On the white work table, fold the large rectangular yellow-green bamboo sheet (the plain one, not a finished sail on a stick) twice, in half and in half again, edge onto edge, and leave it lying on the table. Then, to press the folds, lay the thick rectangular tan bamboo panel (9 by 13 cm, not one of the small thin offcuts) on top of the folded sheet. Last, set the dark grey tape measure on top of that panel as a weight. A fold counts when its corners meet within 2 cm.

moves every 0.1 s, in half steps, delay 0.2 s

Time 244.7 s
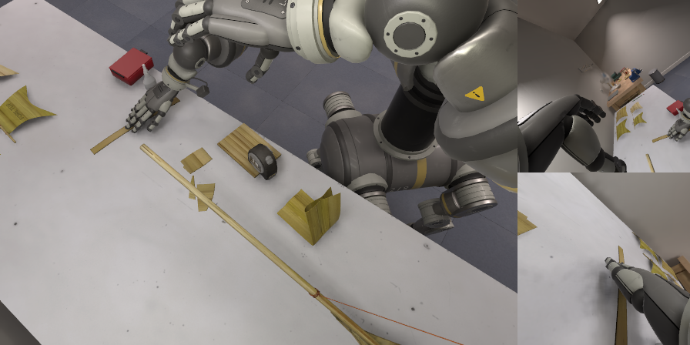C560 R440681393496600502412497452026t547587562i522621581m504631583r485622581l467601574e511655463 L490563325460589520580545461066t512500604i518421605m504422606r489421602l477420590e588570276

hold
Rm501492508
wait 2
R492508498
R482506492m500490511l500499500
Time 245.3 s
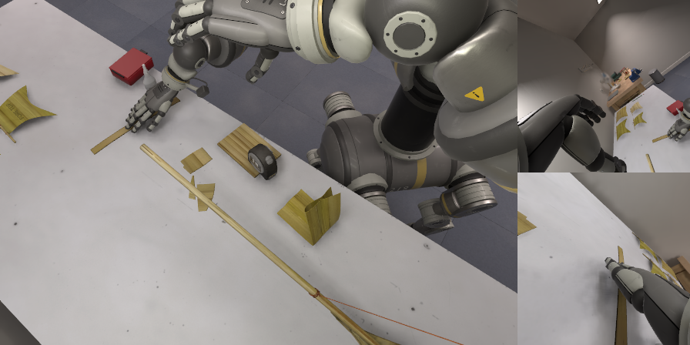C560 R440681393496600502412497452026t547587562i522621581m504630583r485622581l467602574e511655462 L490563325460589520580545461066t512500604i518421605m504422606r489421602l477420590e588570276

R474508486m500490511
R468510484m500491509l500502497
R466510484m501492508
R466510484m501493508
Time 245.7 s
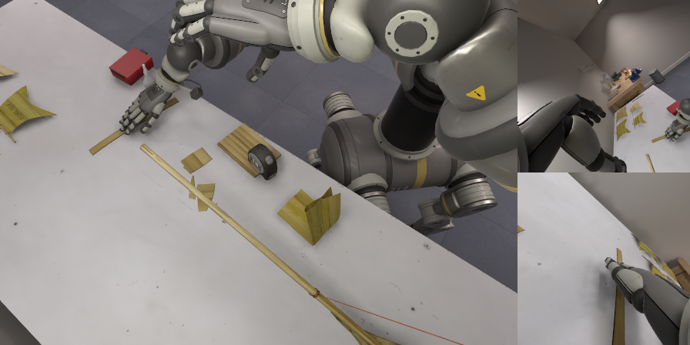C560 R434680389495600501412496452025t547587562i522621581m503628586r485622581l467600575e508653459 L490563325459589520580545461066t512500604i518421605m504422606r489421602l477420590e588570276

R466512484m501493508
R466510484m500493508l499502497
R472510486
R478508488m500491509
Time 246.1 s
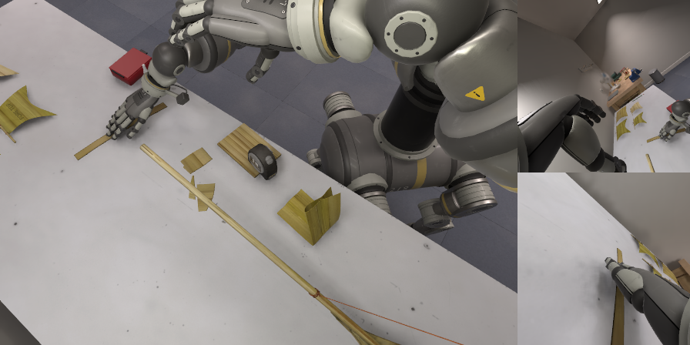C560 R428680386495600501412497452025t547587562i522621581m504629585r485622581l467601574e504649453 L490563325460589520580545461066t512500604i518421605m504422606r489421602l477420590e588570276

R486500494m501490509
R496488500e486484498
R506474502m501493506
R514462504
